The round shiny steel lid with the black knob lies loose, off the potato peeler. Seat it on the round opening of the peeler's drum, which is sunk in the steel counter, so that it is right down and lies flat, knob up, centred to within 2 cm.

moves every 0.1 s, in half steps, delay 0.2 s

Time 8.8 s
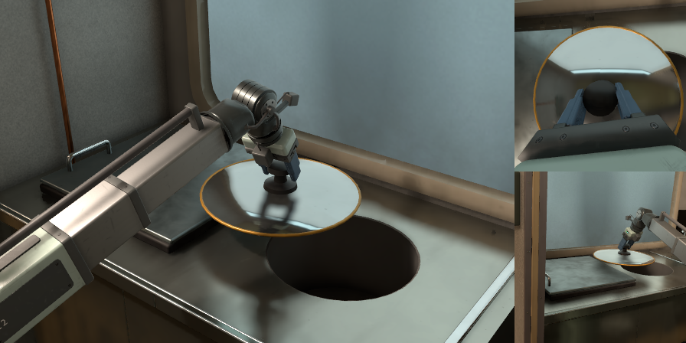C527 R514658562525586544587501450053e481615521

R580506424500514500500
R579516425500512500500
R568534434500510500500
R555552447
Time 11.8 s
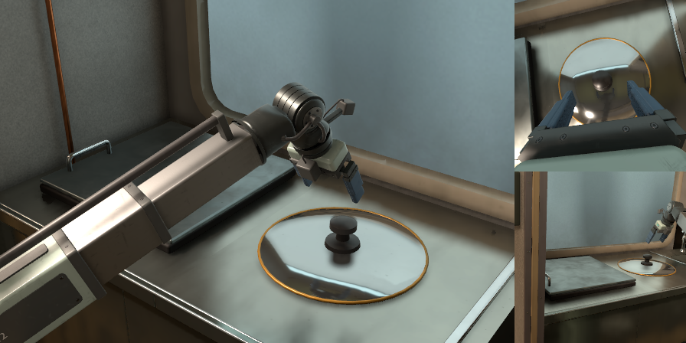C527 R535646526532586540578500438094e496606491

hold
hold
hold
hold
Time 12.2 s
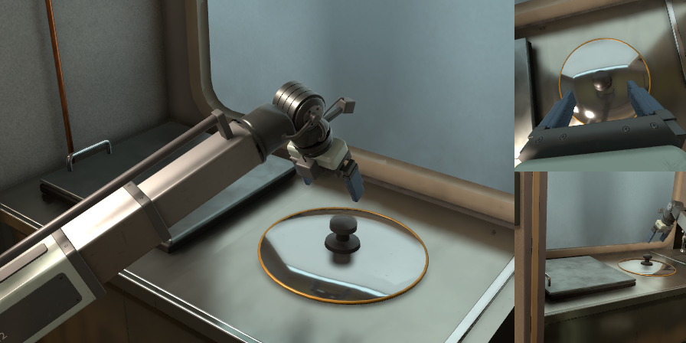C527 R535646526532586540578500438094e497606491

hold
hold
hold
hold
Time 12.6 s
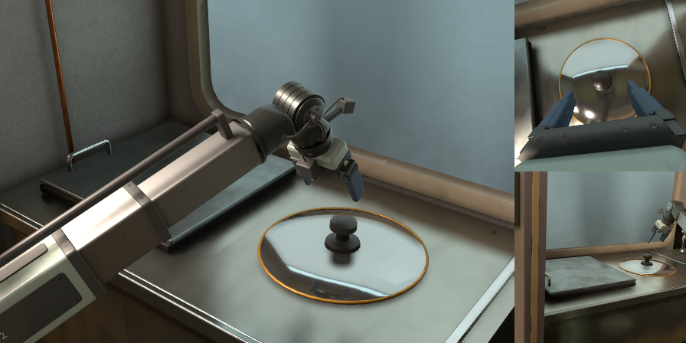C527 R535646526532586540578500438094e497606491

done
